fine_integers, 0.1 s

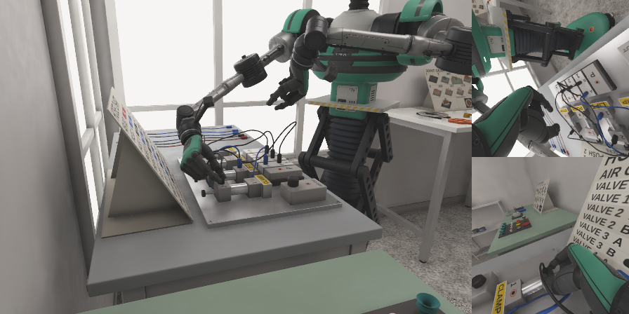R 637 -46 66, -25 70 -67, 94 35 3, 0, tips 20 38 124, 16 60 126, 7 45 63, -10 43 56, -22 41 51. L 435 -26 228, 32 -69 -65, 91 3 41, 15, tips 15 -26 124, 15 -67 125, 7 -43 74, -10 -40 66, -21 -39 59. Base. Camera 1162 488 365, -70 -64 -31, -67 74 0
63694,-4622,6566,-13491,-19724,-6335,0,1984,3830,12355,1581,5952,12648,683,4454,6292,-990,4292,5605,-2176,4139,5086,43473,-2642,22845,17388,14993,-2942,1452,1507,-2594,12417,1506,-6745,12516,659,-4348,7420,-966,-4048,6638,-2138,-3932,5943,0,0,0

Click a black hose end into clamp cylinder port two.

63341,-4532,5355,-13539,-19757,-6108,0,1844,6477,11171,2224,2623,11044,680,4459,6290,-997,4301,5572,-2132,4124,5140,43643,-2624,22788,17388,15003,-2958,1472,1457,-2536,12477,1490,-6710,12512,650,-4344,7405,-967,-4050,6651,-2102,-3941,5900,-9,-1,0
